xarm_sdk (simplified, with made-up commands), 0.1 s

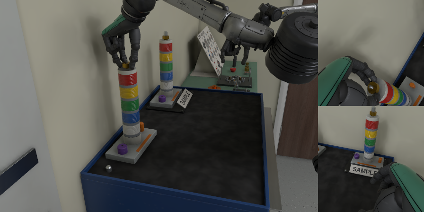R 426 -252 171, 7 49 -87, 99 -14 0, 39, tips 15 9 125, 15 84 126, 6 44 74, -10 40 66, -21 39 59. L 686 149 259, 0 1 -100, -88 48 1, 22, tips 16 -29 124, 24 -66 125, 6 -66 125, -10 -43 56, -22 -41 51. Base. Camera 399 823 461, 26 -87 -41, -96 -28 -3
right.set_servo_cartesian([425.7, -252.2, 171.0, -179.7, -29.7, 81.6])
right.set_gripper_position(349)
right.move_thumb(15.4, 9.4, 124.5)
right.move_index(15.2, 83.8, 125.7)
right.move_middle(6.5, 43.7, 74.4)
right.move_ring(-10.0, 40.1, 65.7)
right.move_little(-21.4, 39.0, 59.2)
left.set_servo_cartesian([686.2, 148.9, 259.1, 179.7, 0.4, -118.4])
left.set_gripper_position(194)
left.move_thumb(15.7, -29.3, 124.0)
left.move_index(24.3, -66.1, 125.2)
left.move_middle(5.8, -66.5, 125.1)
left.move_ring(-10.0, -43.0, 55.8)
left.move_little(-21.7, -41.3, 50.8)
base.move(0.0, 0.0, 0.0)

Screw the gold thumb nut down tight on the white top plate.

right.set_servo_cartesian([425.7, -252.0, 170.9, -179.7, -29.7, 81.6])
right.set_gripper_position(350)
right.move_thumb(15.5, 9.5, 124.5)
right.move_index(15.3, 84.0, 125.7)
right.move_middle(6.5, 43.7, 73.7)
right.move_ring(-10.1, 40.3, 65.7)
right.move_little(-21.1, 39.0, 59.2)
left.set_servo_cartesian([685.7, 147.8, 259.4, 180.0, 0.5, -98.1])
left.set_gripper_position(249)
left.move_thumb(15.7, -26.4, 124.0)
left.move_index(24.3, -69.8, 125.3)
left.move_middle(5.8, -69.2, 125.1)
left.move_ring(-10.1, -43.3, 55.6)
left.move_little(-21.1, -40.9, 51.2)
